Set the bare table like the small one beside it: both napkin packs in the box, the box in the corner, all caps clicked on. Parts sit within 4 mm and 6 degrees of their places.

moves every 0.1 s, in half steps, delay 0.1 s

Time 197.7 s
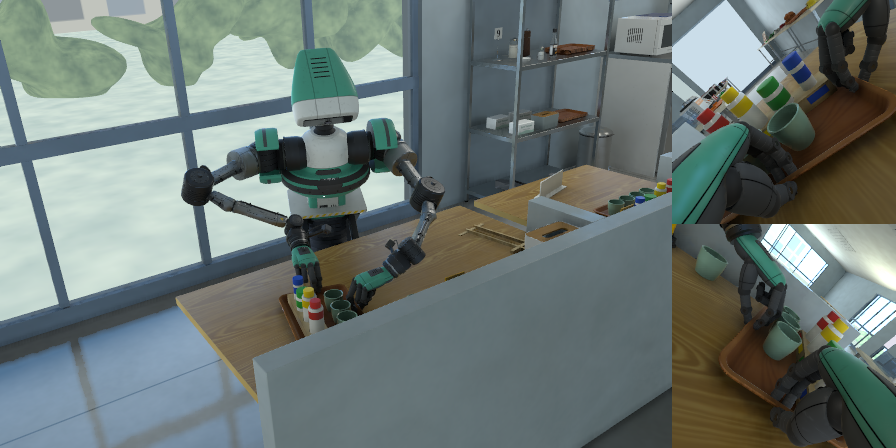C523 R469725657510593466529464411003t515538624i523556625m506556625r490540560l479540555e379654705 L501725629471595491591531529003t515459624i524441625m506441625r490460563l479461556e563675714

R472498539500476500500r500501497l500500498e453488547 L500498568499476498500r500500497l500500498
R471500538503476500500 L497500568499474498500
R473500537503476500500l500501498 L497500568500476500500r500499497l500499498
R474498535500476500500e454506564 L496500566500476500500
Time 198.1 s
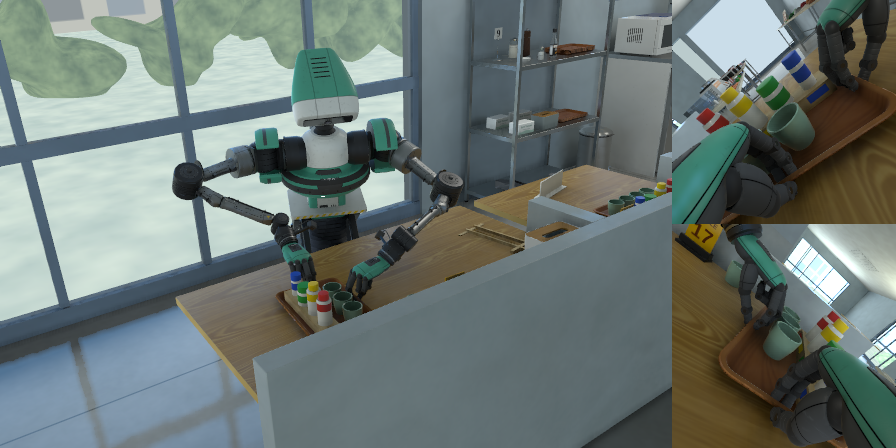C523 R463725665516594469544465417003t515538624i523556625m506556625r490541557l479541553e370652715 L500725643473595486584530544003t515459624i524441625m506441625r490460560l479461554e580675726

R473498534500476500500r499501499l500501498e458508566 L495500568502476499500
R472498532500476500500e464502564 L493500569502476499500r500499498l500499498
R473498531500476500500e470502562 L492502567502476499500
R477498528503476500500r500502499e476502557 L490502566502476499500
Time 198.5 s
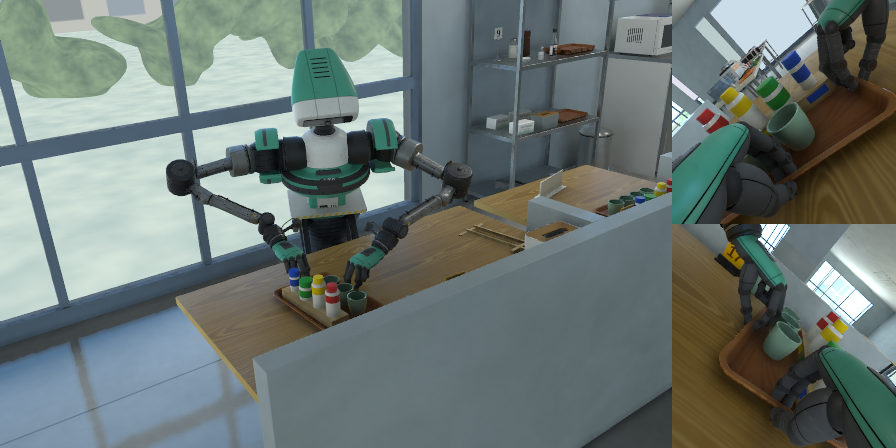C523 R458725672521593472558465427003t515538624i523556625m506556625r490542556l478542551e361653728 L498724658476595481575531558003t515459624i524441625m506441625r490459557l478459552e590671734

R477498528503476500500 L490502566502476499500r500499499l500499499
R477498526500476500500 L490502566502476499500
R478500524500476500500 L491502563502476499500
R482500522501478502500 L490502556500478500500r499499500
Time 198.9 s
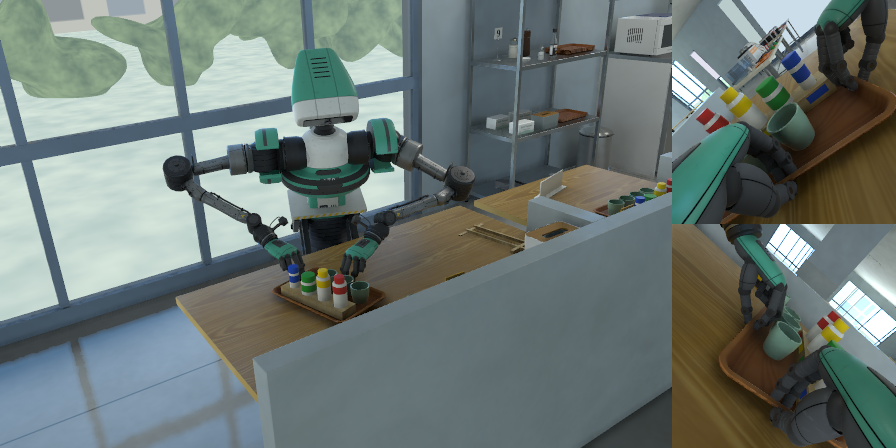C523 R453725678526594477571465438003t515538624i523556625m506556625r490543556l478542551e356653739 L496724671479595477564531571003t515459624i524441625m506441625r490458556l478458551e594676742

R485498517500482500500 L491502547500480500500
R492498506499490498500 L497502528500488497500
R497498500
hold
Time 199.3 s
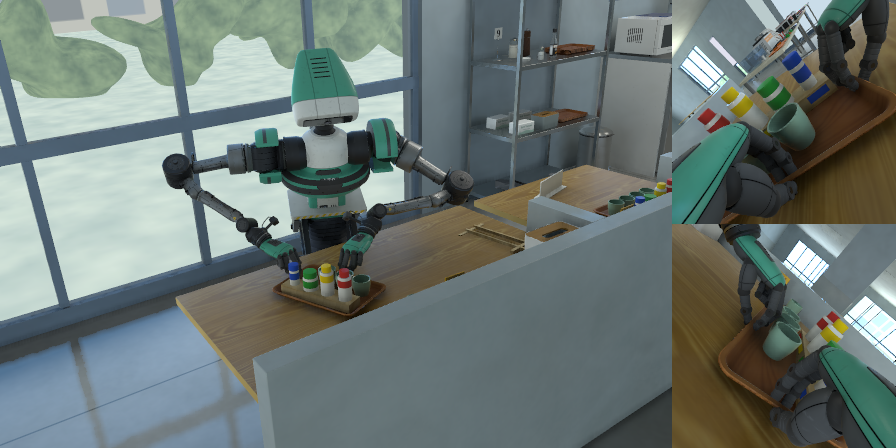C523 R451725681529594480577465446003t515538624i523556625m506556625r490543556l478542551e354653745 L494724679482595474555531577003t515459624i524441625m506441625r489458556l478458551e593682747

hold
B500500502
B499498510
B498495520
L502502503 B498492531
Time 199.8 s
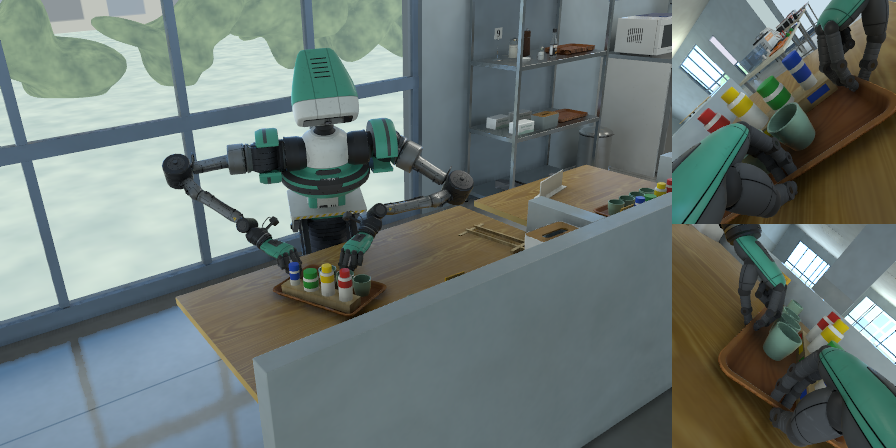C523 R452726681529594480577465447003t515538624i523556625m506556625r490543556l478542551e355653744 L495724679482595474555531578003t515459624i524441625m506441625r489457556l478458551e593682749

B498490541
B497488550
B496486557
B496484564
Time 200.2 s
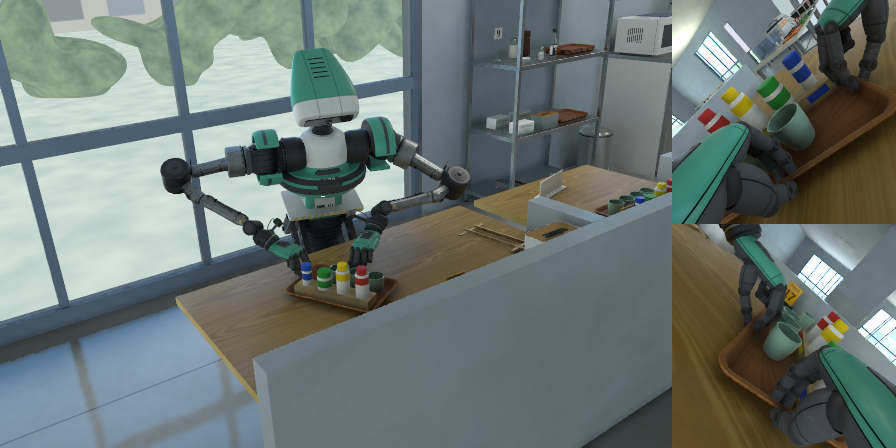C523 R461726679531594484583465457003t515538624i523556625m506555625r490543556l478542551e356653730 L503724682486595472545531584003t515459624i524441625m506441625r489457556l478458551e593682763

B496482571
B496481575
B495480577
B495480579
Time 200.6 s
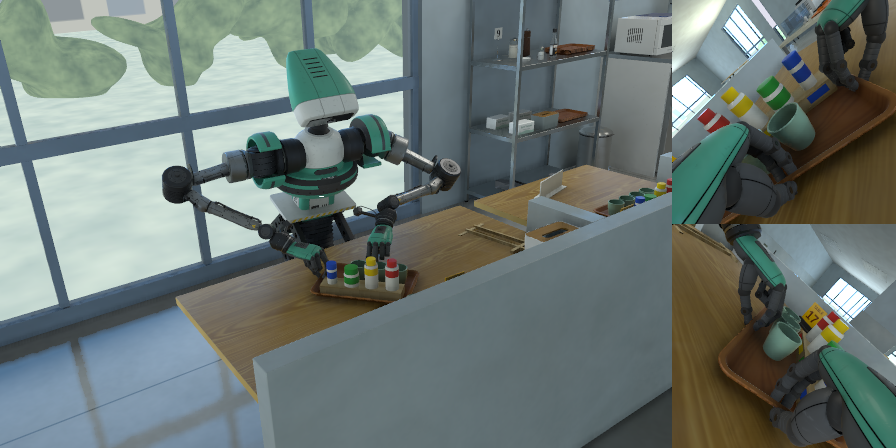C523 R476725678534594491590465475003t515538624i523556625m506555625r490543556l478542551e364653706 L517724690492595470527531591003t515459624i524441625m506441625r489457556l478458551e588682788

B496481579
B496481577
B496481574
Rt501521492i499490497 B496483570
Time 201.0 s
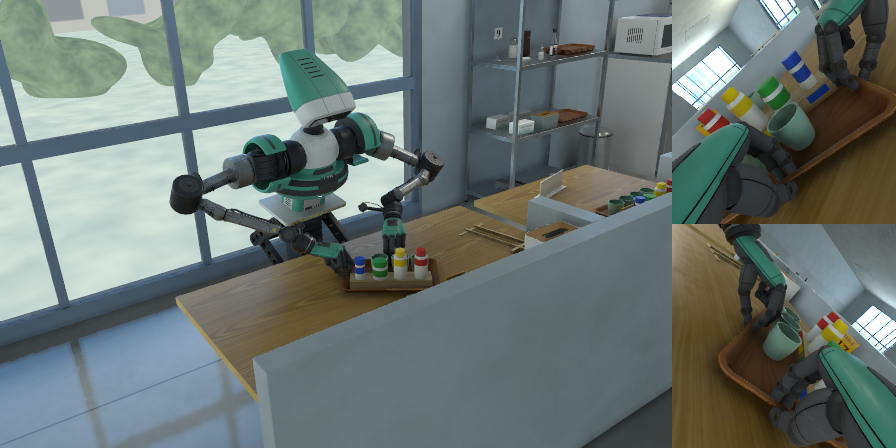C523 R493726682535594499594465497003t515538624i523556625m506555625r490543556l478542551e377653682 L530724703499595469504531595003t515459624i524441625m506441625r489457556l478458551e576682815

B496484564
B496486557
B497488549
B498490539
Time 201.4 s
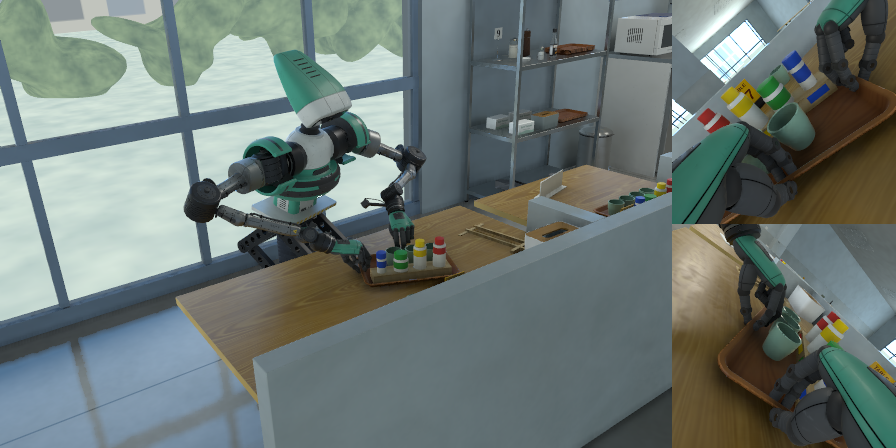C523 R507725687535594506592465516003t515537624i525555625m506555625r490543556l478542551e393653664 L539724715505595469485531594003t515459624i524441625m506441625r489457556l478458551e562682834

B498493529
B498495520
hold
hold
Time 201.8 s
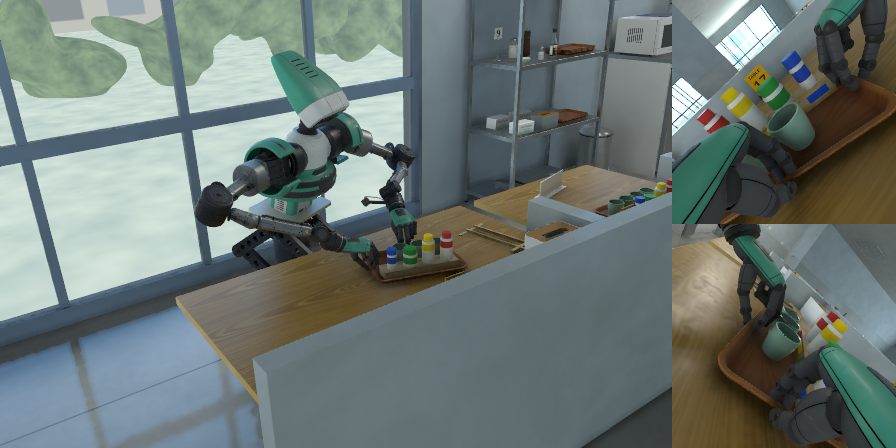C523 R513725690534594509590465524003t515537624i525555625m506555625r490543556l478542551e402653657 L542724722508595470477531592003t515459624i524441625m506441625r489457556l478458551e553682842

hold
hold
hold
R519500495500502500500 L522500493500502500500
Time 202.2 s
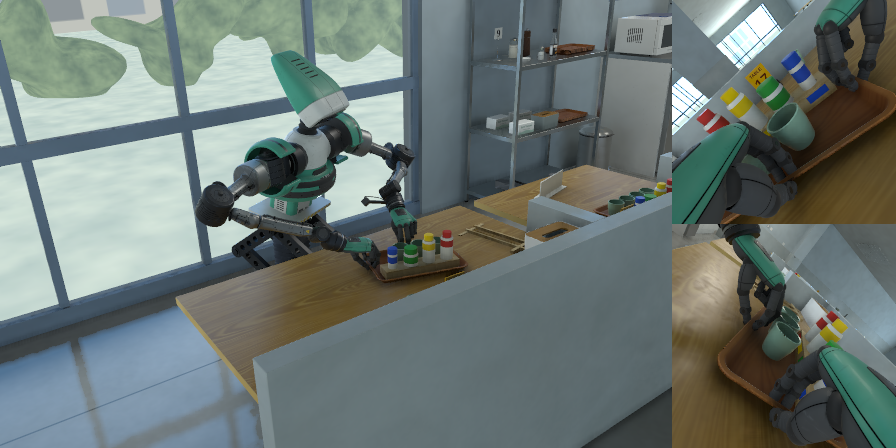C523 R513725691534594509590465525003t515537624i525555626m506555625r490543556l478542551e402653657 L542724722508595470476531592003t515459624i524441625m506441625r489457556l478458551e553682842

R543500490 L546498487500504500500
R557500486t502522490i497491496m500492496 L562498482
R561500480 L564498481
R561498478498498501500 L561498480500496500500
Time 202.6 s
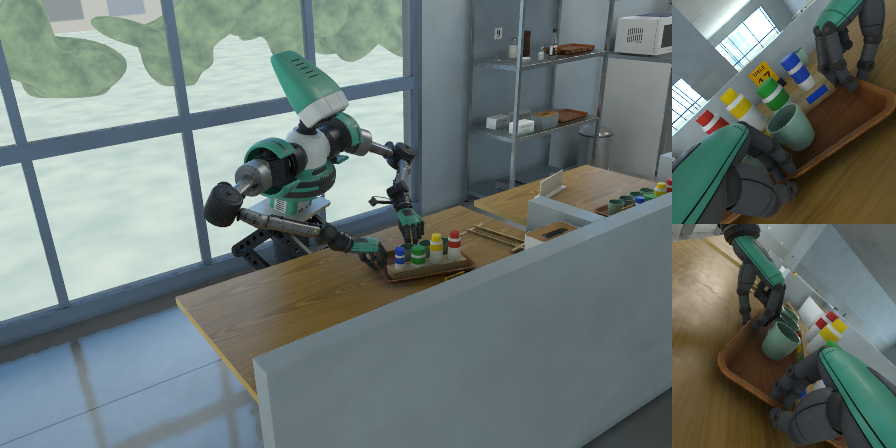C523 R521725689534594509590465524003t515537624i524555625m506555625r490543556l478542551e410652653 L550724720508595470478531592003t515460624i524442625m506442625r489457556l478458551e555680841

R563498474498496501500 L558498483500492500500
R563500471500492500500 L556498481500490500500
R564500468500488500500 L554498481500488500500e510496477
R566500464500486500500 L551498481500486500500
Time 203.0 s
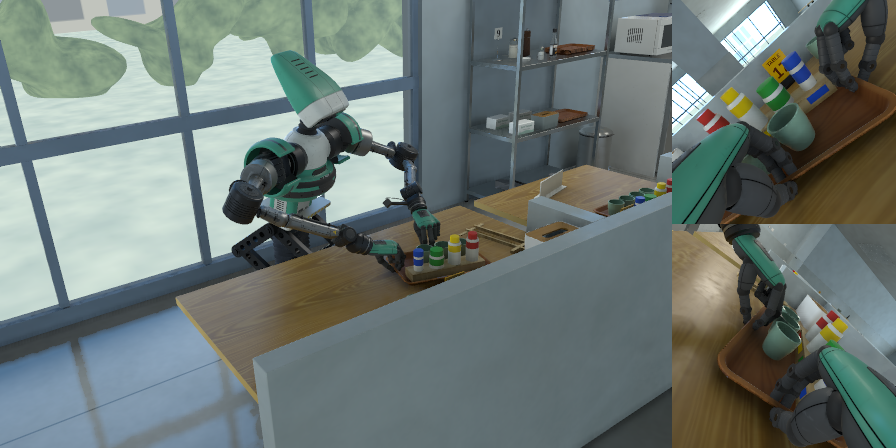C523 R534726683534594510590465527003t515538624i524555625m507555625r490543556l478542551e426648650 L562724715509595470474531591003t515460624i524442625m506441625r489457556l478458551e557679837

R566500458498486501500 L547498479502484499500
R567498456498484501500e604452520 L546498477502482499500
R567498453498482501500e590480521 L546498474500480500500
R569500451498482501500e584500523 L545498473500480500500
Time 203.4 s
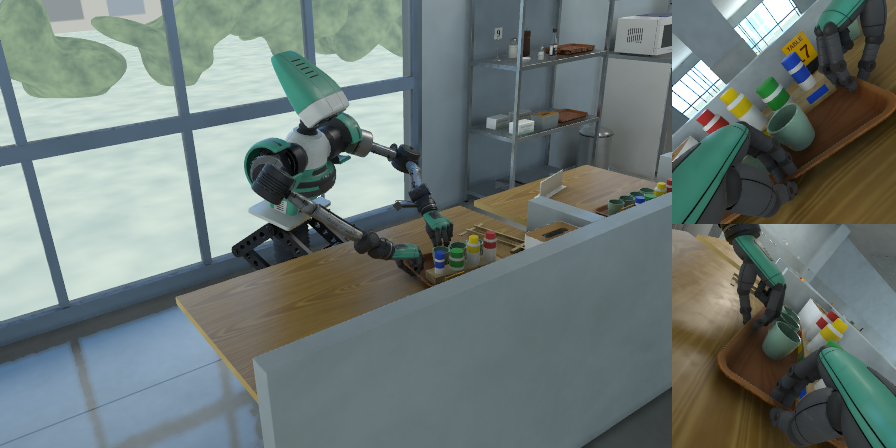C523 R549725675533593514586464537003t515538624i524556625m507556625r490543556l478542551e449636652 L573724710512595471464531588003t515460624i524441625m506441625r489457556l478458551e558680831

R566500451498484501500e577514524 L543500471502482499500
R557498453500486500500e560530519 L541498468502484499500
R547498456500490500500e544538514 L535498467502488499500
R533498461498494501500e529536511 L526498472500492500500
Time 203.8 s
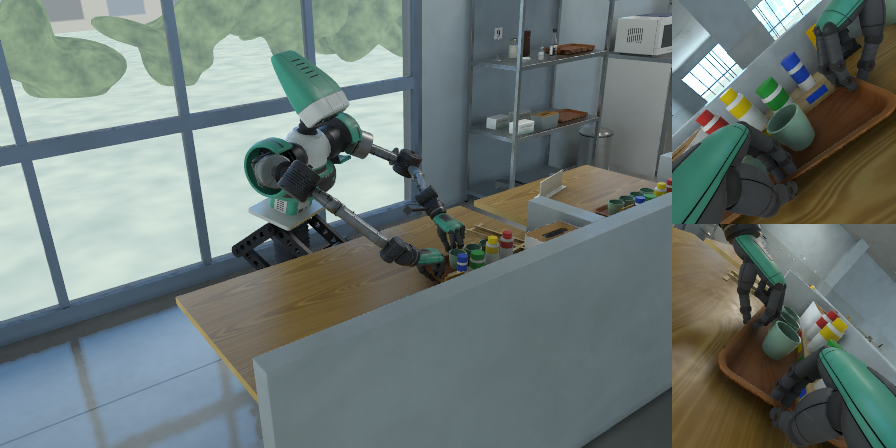C523 R563725666530594519580465548003t515538624i524556625m507556625r490543556l478542551e466639657 L582724704515595473453531582003t515460624i524442625m506442625r489457556l478458551e558682822

R522498470e518528506 L520498477
R511498481 L513498487t501479491m500509496
L506500498502498499500
hold
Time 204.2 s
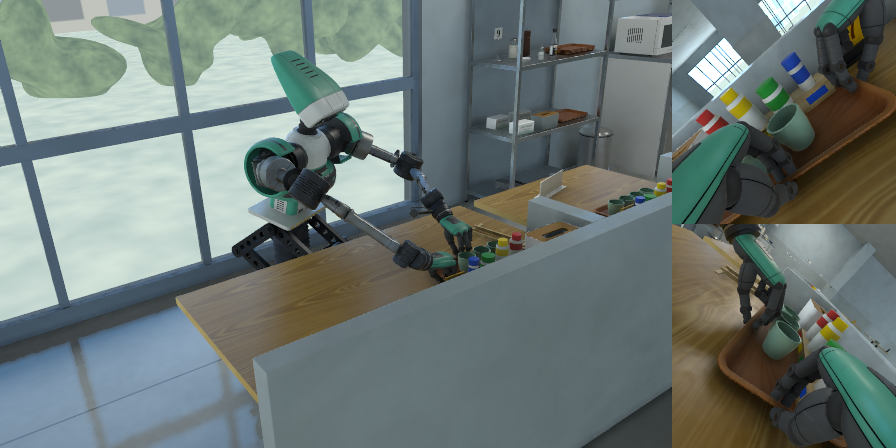C523 R569725660529594520579465551003t515538624i524556625m507556625r490543556l478542551e471645659 L587724698516595473450531581003t515460624i524442625m506442625r489457556l478458551e559682816

L500498503
hold
R500498490 L503498495500502500500
R505498484500502500500 L510498487
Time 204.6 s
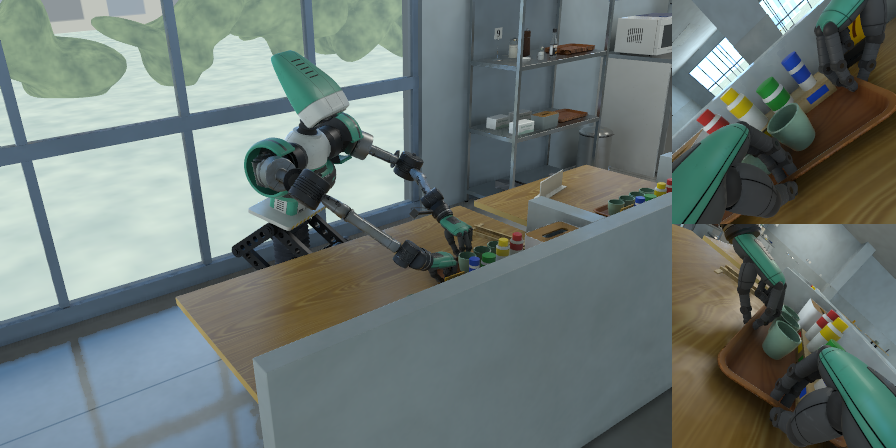C523 R569725660529594519579465551003t515538624i524556625m507556625r490543556l478542551e471645659 L587724698517595474449531580003t515460624i524442625m507442625r489457556l478458551e559682816

R506500482e501516502 L513498485
R505500481500504500500e499516498 L512500486500502500500
L508498491
R498498494
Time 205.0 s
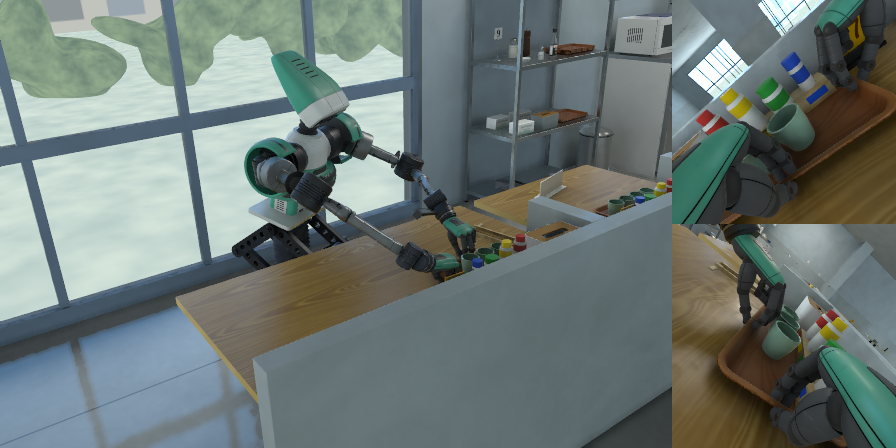C523 R571725657529594519579465550003t515538623i524556625m507556625r490543556l478542551e472648659 L589724695516595473450531581003t515460624i524442625m507442625r489457556l478458551e559682813

hold
hold
hold
R493498498500504500500 L501498502502502499500
hold
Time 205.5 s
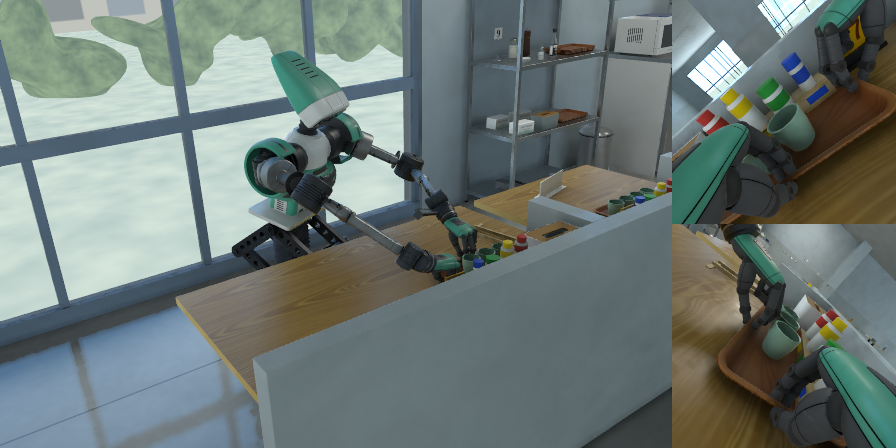C523 R571725656530594519579465550003t515538623i524556625m507556625r490543556l478542551e472648659 L590724694516595473451532581003t515460624i524442625m507442625r489457556l478458551e559682812

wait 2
Rt501511496i499495498m499495498 Lt500489496i499506498m499504498
Rt500499500i500499500m500499500 Lt500499500i500501500m500501500
Ri500501500m500501500 Lt500501500i500499500m500499500
Rt500499500i500501500m500501500 Lt500501500i500498500m500498500
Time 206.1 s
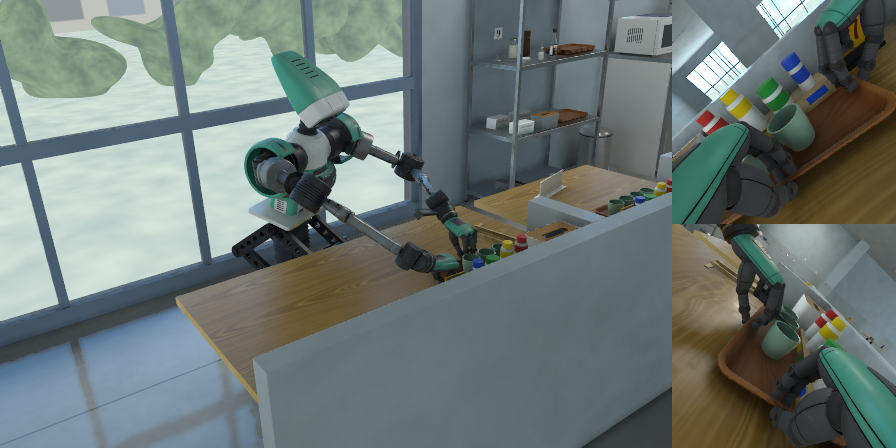C523 R571725656530594519580465549005t515537624i524557626m507557626r490543556l478542551e471648659 L590724694516595473452532582005t516461625i524441625m507441625r489457556l478458551e559681812

Rt500499499i500502499m500502499 Lt500501500i500498500m500497500
Rt500497500i500502500m500502499 Lt500502500i500497500m500497500
Rt500495500i499504499m500504499r500498504l500499503 Lt499504499i500497500m500497500
R498500501t500496501 Li500499500m500499500
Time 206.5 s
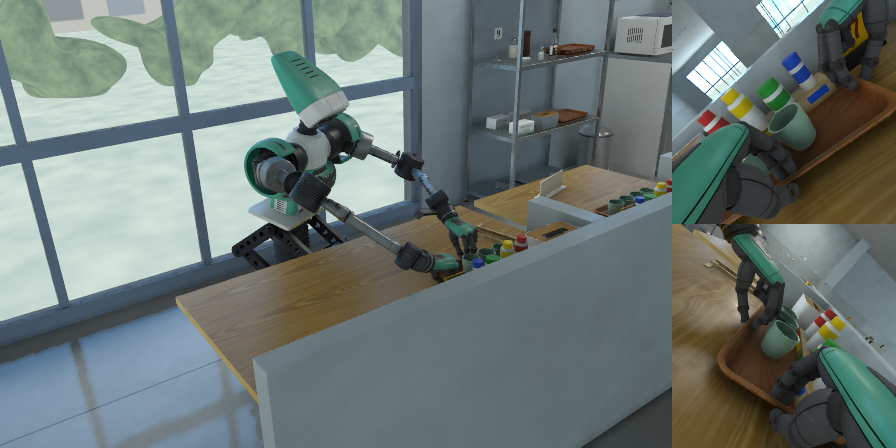C523 R571725656530594519580465548010t515535623i524560625m507560625r490543556l478542551e471648659 L590724695516595473452531582009t516463625i524439625m507438625r489457556l478458551e559681812

Ri500502500m499502500r500498507l501498506 Lt499504499i500501500m500501500
Rt500498501r500500504l500499503 Lt500501500
Rt500497501r500500504
Rr500500502l500500502
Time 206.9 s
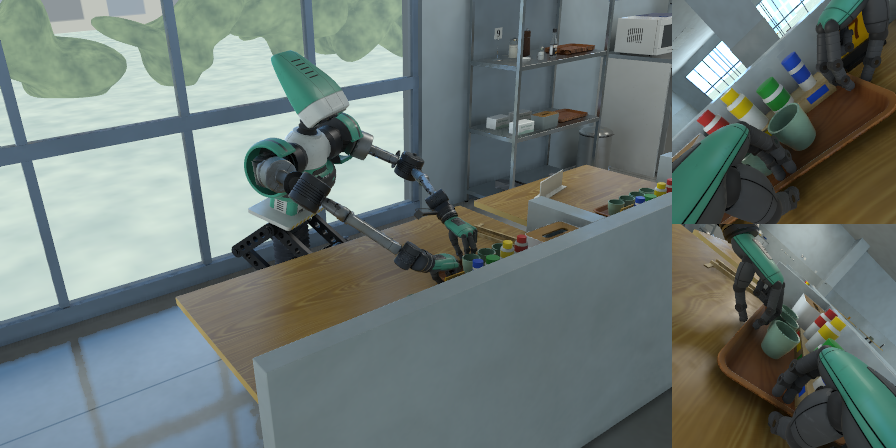C523 R571725656530594519580465548016t515533624i524563625m506563625r490541562l478540556e471647659 L590724695516595473452531582013t515466624i524438625m507438625r489457556l478458551e559681812

Rr500500502
Rt500497501r500500502
Rt500496501l501500502
R500488500r500499501e489500496 Lt500500501
R500466500e480492490
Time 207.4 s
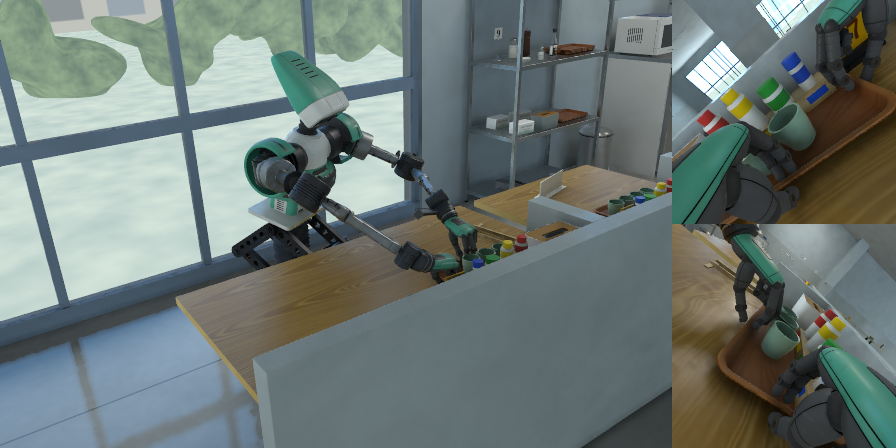C523 R571725656530594519580465548017t515532624i524563625m506563625r490541566l479540559e471647659 L590724695516595473452531582012t515466624i524439625m507438625r489457556l478458551e559681812

R500438500t500499500l500499501e473478488
R498414501t500501499e469470486 Lt501500500
R500402500e470462491
R500400500t500501500e476458496
